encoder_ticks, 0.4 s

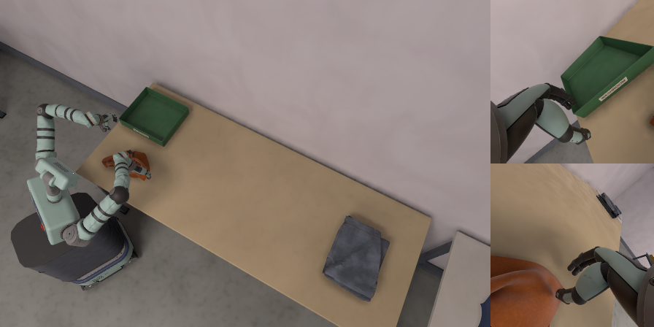R joints 137 31 -108 92 128 -106 169, 563 -19 841, -3 4 -100, 61 -79 -5, 38, tips 13 14 104, 18 64 105, 4 64 106. L joints 135 88 -88 115 121 -116 123, 550 293 1000, -1 0 -100, -84 -55 1, 50, tips 13 -8 104, 18 -70 105, 4 -71 105. Torso joints 92. Base. Camera 572 -1040 2741, 26 36 -90, 83 -55 2
3608,2396,825,3091,3507,844,3973,38,13,14,104,18,64,105,4,64,106,3585,3055,1049,3354,3423,727,3452,50,13,-8,104,18,-70,105,4,-71,105,92,0,0,2048

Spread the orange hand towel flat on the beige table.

3587,2387,817,3096,3478,864,3982,38,13,14,104,18,64,105,4,65,105,3585,3055,1049,3354,3423,727,3452,49,13,-8,104,18,-70,105,4,-71,105,92,0,0,2048
